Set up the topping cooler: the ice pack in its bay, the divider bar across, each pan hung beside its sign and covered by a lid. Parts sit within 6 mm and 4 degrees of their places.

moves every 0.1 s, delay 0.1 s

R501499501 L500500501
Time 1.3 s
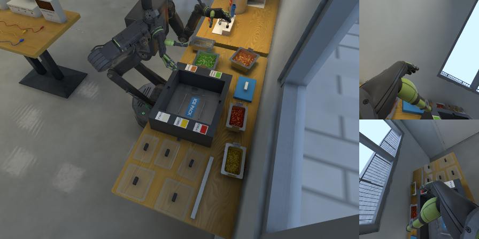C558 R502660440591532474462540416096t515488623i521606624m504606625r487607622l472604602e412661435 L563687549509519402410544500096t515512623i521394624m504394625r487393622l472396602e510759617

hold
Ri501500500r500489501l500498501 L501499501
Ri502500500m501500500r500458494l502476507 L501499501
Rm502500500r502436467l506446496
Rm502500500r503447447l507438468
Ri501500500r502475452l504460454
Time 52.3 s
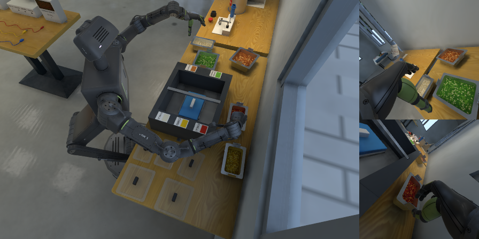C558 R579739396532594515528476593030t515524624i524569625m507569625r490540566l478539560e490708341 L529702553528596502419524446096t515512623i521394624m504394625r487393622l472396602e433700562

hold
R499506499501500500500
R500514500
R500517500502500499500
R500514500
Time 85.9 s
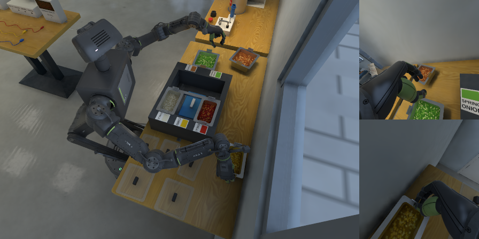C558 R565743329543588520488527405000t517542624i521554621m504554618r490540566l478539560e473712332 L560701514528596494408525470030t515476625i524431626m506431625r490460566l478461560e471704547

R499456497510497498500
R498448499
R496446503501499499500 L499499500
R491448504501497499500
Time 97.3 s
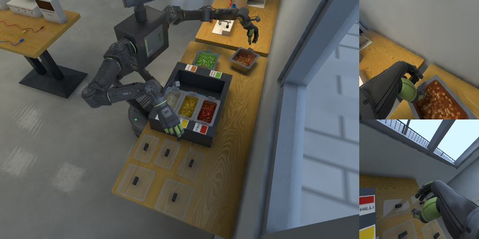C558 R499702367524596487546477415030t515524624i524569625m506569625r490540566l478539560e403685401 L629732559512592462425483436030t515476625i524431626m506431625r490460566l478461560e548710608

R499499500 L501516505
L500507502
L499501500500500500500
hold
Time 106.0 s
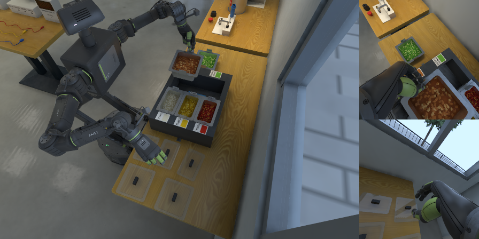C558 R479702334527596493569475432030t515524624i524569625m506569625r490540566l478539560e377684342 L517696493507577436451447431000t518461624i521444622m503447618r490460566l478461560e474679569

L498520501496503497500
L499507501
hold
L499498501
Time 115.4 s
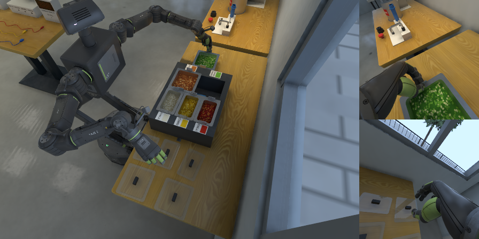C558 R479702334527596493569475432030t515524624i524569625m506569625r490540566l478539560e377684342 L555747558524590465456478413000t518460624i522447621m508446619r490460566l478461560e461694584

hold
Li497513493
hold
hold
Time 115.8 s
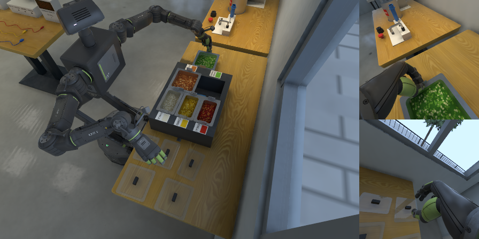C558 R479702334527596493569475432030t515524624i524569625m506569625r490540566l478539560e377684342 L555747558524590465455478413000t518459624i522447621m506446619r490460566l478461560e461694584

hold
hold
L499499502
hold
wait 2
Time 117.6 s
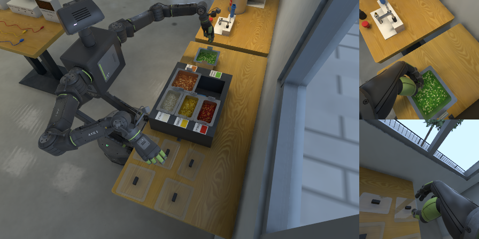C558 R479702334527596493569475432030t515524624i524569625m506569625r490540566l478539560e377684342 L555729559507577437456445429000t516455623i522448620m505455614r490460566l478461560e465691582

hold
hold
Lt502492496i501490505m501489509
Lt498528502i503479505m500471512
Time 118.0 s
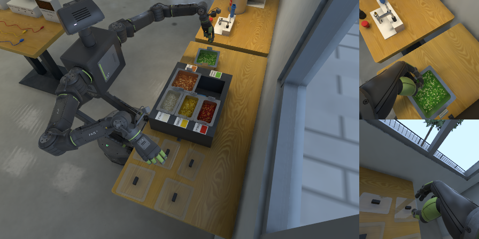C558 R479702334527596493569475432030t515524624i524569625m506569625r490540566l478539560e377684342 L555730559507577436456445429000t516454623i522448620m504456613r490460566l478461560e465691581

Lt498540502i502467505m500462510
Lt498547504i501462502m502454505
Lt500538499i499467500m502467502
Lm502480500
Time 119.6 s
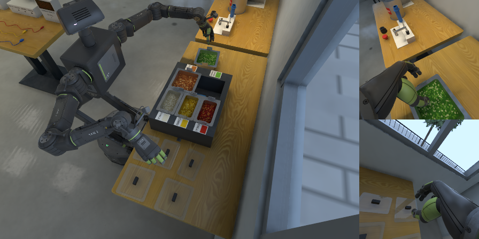C558 R479702334527596493569475432030t515524624i524569625m506569625r490540566l478539560e377684342 L556733564523589461460472413063t515495624i524417625m506418625r490460566l478461560e461690584

L499516503506497497500t500489500i500512500m500511500
L499509502t500489500i500506500m500505500
L499503500t500490500i500504500m500503500
Lt500496499i500503499m500503499
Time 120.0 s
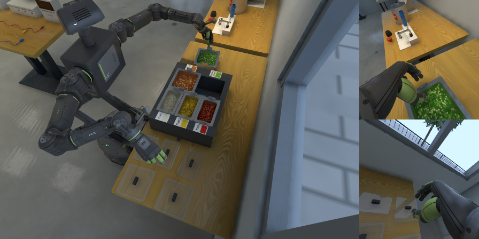C558 R480702334527596493569475432030t515524624i524569625m506569625r490540566l478539560e377684342 L556739565527591468462479410037t515482624i524429626m506430625r490460566l478461560e461692585

Lt501486497i499510498m500509497r500500497l501500498
Lt500497500i500502500m500501500r500500499l501500500
Lt501487498i499505499m500505499r500500498l500500499
Lt499504502i500495501m500495502r500500501l500500501
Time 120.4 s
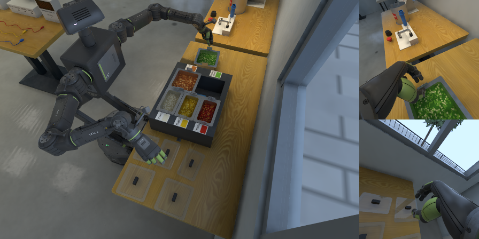C558 R479702334527596493569475432030t515524624i524569625m506569625r490540566l478539560e377684342 L556739565527591468462479410022t516472623i523435625m506435624r490460565l479461559e461692585

Lt499504501r500500501
L499498499
hold
hold
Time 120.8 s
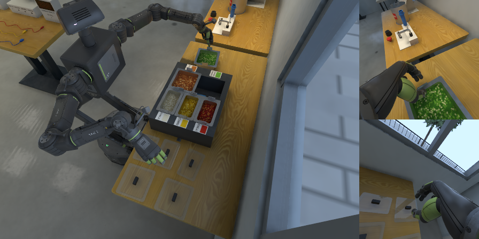C558 R479702334527596493569475432030t515524624i524569625m506569625r490540566l478539560e377684342 L556739565527591468462479410029t515475624i523432625m506431625r490460566l479461559e461692585

hold
L499506500
L499514499500501500500
L499518499
L499517499499501500500
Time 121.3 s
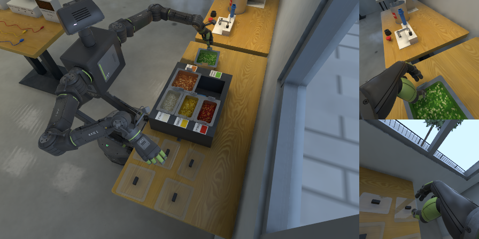C558 R479702334527596493569475432030t515524624i524569625m506569625r490540566l478539560e377684342 L556742565527591468462479410030t515476624i523431625m506431625r490460566l479461559e461692585

L499510499
hold
L499499499
hold
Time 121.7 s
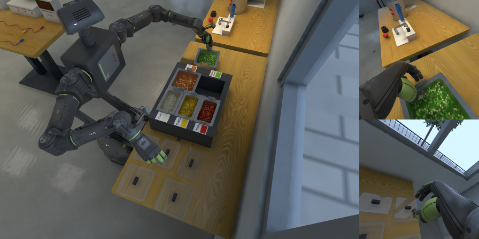C558 R479702334527596493569475432030t515524624i524569625m506569625r490540566l478539560e377684342 L556747564527590467461478410030t515476624i523431625m506431625r490460566l479461559e461694585

hold
Lt502483499i498507500m497508501
Lt503476496i498516495m498515493
Lt503475495i498516495m499515493
Lt503484495i499515494m501515492
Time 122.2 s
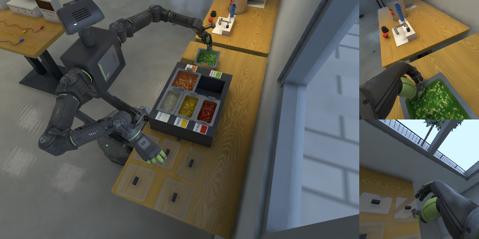C558 R479702334527596493569475432030t515524624i524569625m506569625r490540566l478539560e377684342 L556747564527590467461478410003t517459623i522441623m504441623r490460566l479461559e461694585

Lt502486495i499515493m501514491
Lt503478490
Lt503470485i498514492
Lt503468484i498514492
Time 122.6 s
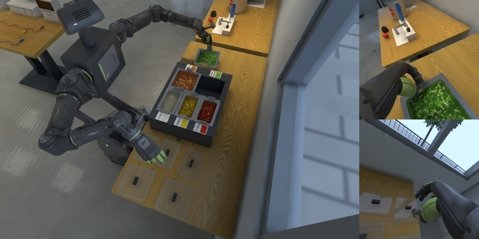C558 R479702334527596493569475432030t515524624i524569625m506569625r490540566l478539560e377684342 L556747565527590467461478410000t518459624i522447621m508446619r490460566l479461559e461694585

hold
hold
L499495501496501502500
L500491502491502504500
L500486503488502505500
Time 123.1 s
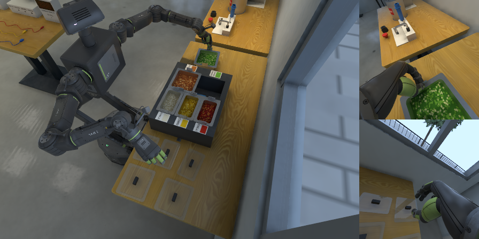C558 R479702334527596493569475432030t515524624i524569625m506569625r490540566l478539560e377684342 L556747564525590465461476411000t518458624i521447621m508445619r490460566l479461559e461694585

L500484503486502505500
L500481503484503506500
L500479502485503506500
L500473501489502504500
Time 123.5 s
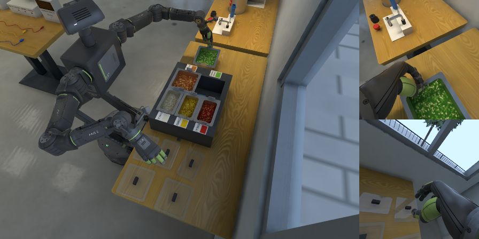C558 R480702334527596493569475432030t515524624i524569625m506569625r490540566l478539560e377684342 L556741565516583447461456419000t517461625i521447620m509444619r490460566l479461559e462693584

L499468500493501502500m497511494
L498474500496501501500m497509495
L498489500m498507496
hold
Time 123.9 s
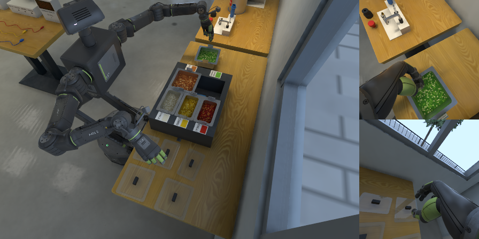C558 R479702334527596493569475432030t515524624i524569625m506569625r490540566l478539560e377684342 L556730565512577437461446426000t517456623i521449619m507451615r490460566l479461559e464690582

L500500500
L499499500
hold
Lt502491495i502490505m502490508
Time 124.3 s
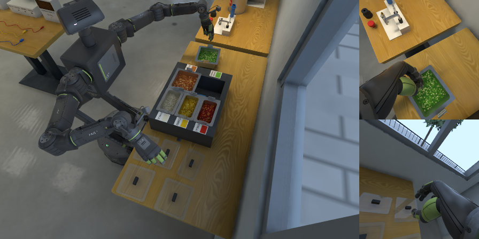C558 R480702334527596493569475432030t515524624i524569625m506569625r490540566l478539560e377684342 L556730565511577437461445426000t516455623i521448620m505454614r490460566l479461559e464690582

Lt498527501i502478505m501475509
Lt498538502i502470505m501460510
Lt498546504i502461502m501457506
Lt500539499i501465499m500469503
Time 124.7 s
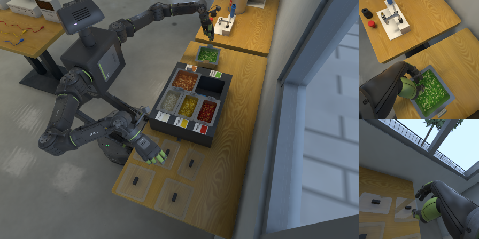C558 R479702334527596493569475432030t515524624i524569625m506569625r490540566l478539560e377684342 L556730565511577437461445426026t515472624i523429625m507432623r490460566l479461559e464690582

Li500477498m500480500
Lm499487499
Lt500507498i500497499
Lt500503499i500499500
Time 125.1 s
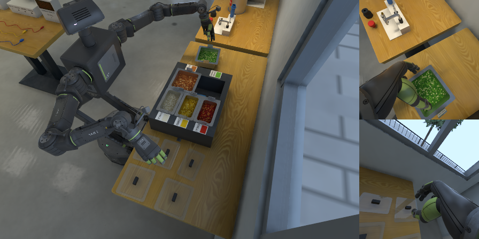C558 R479702334527596493569475432030t515524624i524569625m506569625r490540566l478539560e377684342 L556730565511577437461445426096t515509624i524395624m507398625r490460566l479461559e464690582

hold
L499499500502499500500t500486501i500513501m500509500
L500500503505499498500t500482502i500516502m500513501
L500501505508498496500t500483501i500514500m500513500
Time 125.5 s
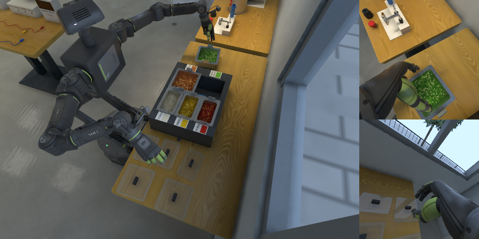C558 R479702334527596493569475432030t515524624i524569625m506569625r490540566l478539560e377684342 L556730565512578438461446425096t515510623i524396625m506395625r490460566l479461559e464690582

L500503508512497495500t500486500i500511500m500512500
L500504509514496494500t500488500i500511500m500512500
L500504509515496494500t500487500i500512500m500512500e496497505
L501506508514496494500t500488500i500512500m500512500
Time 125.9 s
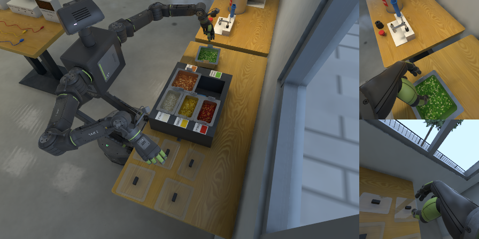C558 R479702334527596493569475432030t515524624i524569625m506569625r490540566l478539560e377684342 L557732569519586452461462416061t515489624i524415625m506412625r490460566l479461559e462690584

L501512506511497495500t500490500i500512500m500512500
L500516505507498497500t500497500i500505500m500511500
L499512503t500499500i500505500m500505500
L499505501t500501500i500502500m500501500
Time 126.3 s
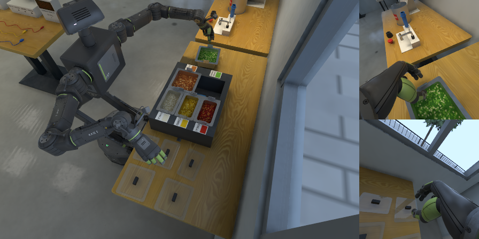C558 R479702334527596493569475432030t515524624i524569625m506569625r490540566l478539560e377684342 L558737572527591468463479410035t515477624i524429626m506427625r490460566l479461559e461691585

Lt500491498i499507499m500503499r500500499l500500499
Lt499500500i500501500m500501500r500500501l500501500
Lt500491499i499505499m500506499r500500499l500500499
Lt500502501i500498500m500500501r500500501l500500501
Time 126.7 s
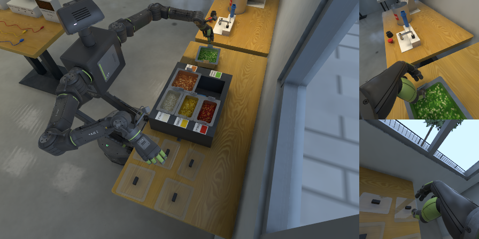C558 R479702334527596493569475432030t515524624i524569625m506569625r490540566l478539560e377684342 L558739572528591468463479409027t515474623i523433625m506430625r490460565l479461559e461691585

L499501499i500498500
L498508499
L498515498
L498517498500501500500
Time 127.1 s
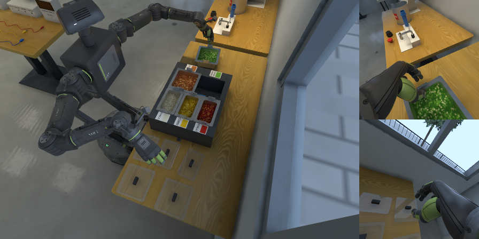C558 R479702334527596493569475432030t515524624i524569625m506569625r490540566l478539560e377684342 L558741572528591468463479409029t515475624i523431625m506431626r490460566l478461560e461692585

L499515498
L499508499
L499502500
hold
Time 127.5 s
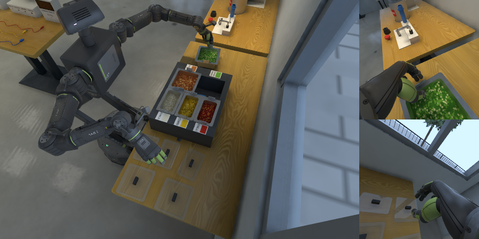C558 R479702334527596493569475432030t515524624i524569625m506569625r490540566l478539560e377684342 L558747571527591467463479410029t515475624i523431625m506431626r490460566l478461560e461693585

hold
Lt501490500i498507500m498510499
Lt503476496i498516495m498515494
Lt503475495i498516495m499515493
Lt503481495i499515494m500515492
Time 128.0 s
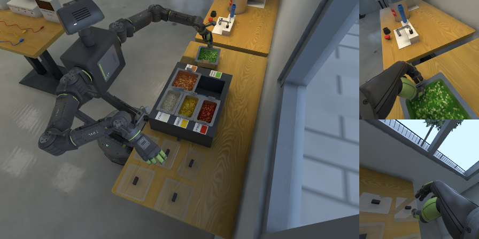C558 R479702334527596493569475432030t515524624i524569625m506569625r490540566l478539560e377684342 L558747571527591468463479410005t517461623i522441623m504442623r490460566l478461560e461693585

Lt502486495i499515493m501514491
Lt503478491
Lt504470485i498514492m501512491
Lm500511493
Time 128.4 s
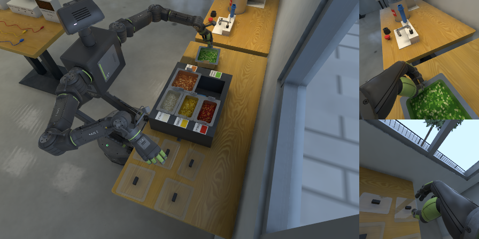C558 R479702334527596493569475432030t515524624i524569625m506569625r490540566l478539560e377684342 L558747572527591468463479410000t518459624i523446621m505447619r490460566l478461560e461693585

Li498513493
Lt502469484i500512494m497512492
hold
hold
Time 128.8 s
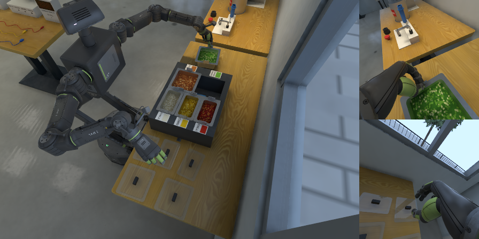C558 R479702334527596493569475432030t515524624i524569625m506569625r490540566l478539560e377684342 L558747571527591468462479410000t518459624i522447620m508446619r490460566l478461560e461693585

L499495501496501502500
L499491502491501504500
L500486503487502505500
L500484503486503505500
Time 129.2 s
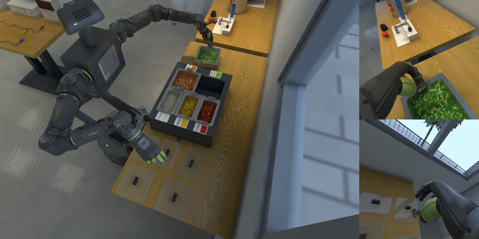C558 R480702334527596493569475432030t515524624i524569625m506569625r490540566l478539560e377684342 L558745572523589460463470412000t518459624i523447620m508446619r490460566l478461560e461693585

L500482503485503506500
L500479502485503506500
L500472501488502504500
L499467499493501502500
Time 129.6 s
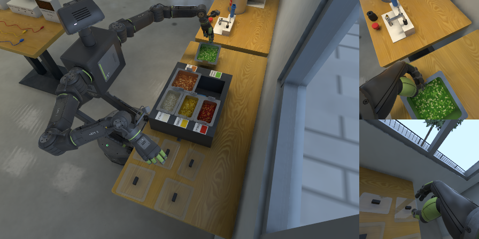C558 R480702334527596493569475432030t515524624i524569625m506569625r490540566l478539560e377684342 L558738572514580442462450422001t517463625i523448620m508446618r490460566l478461560e464692582

L498475499496500501500
L498490499499500500500
L499498500
hold
